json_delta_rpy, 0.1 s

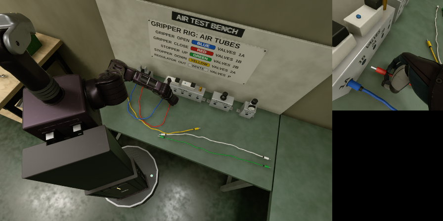R 241 -461 36, 50 7 -86, -60 -68 -41, 0, tips 14 30 91, 16 47 91, 5 37 53, -8 35 48, -18 35 44. Base. Camera -328 -222 1046, 44 -16 -89, -33 -94 1

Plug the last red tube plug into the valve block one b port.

{"arm": {"position": {"x": 0.5, "y": -0.3, "z": 0.0}, "grip": 0.01, "thumb": {"thumb_x": 0.2, "thumb_y": -2.0, "thumb_z": 2.0}, "index": {"index_x": -1.0, "index_y": 1.9, "index_z": 1.0}}}
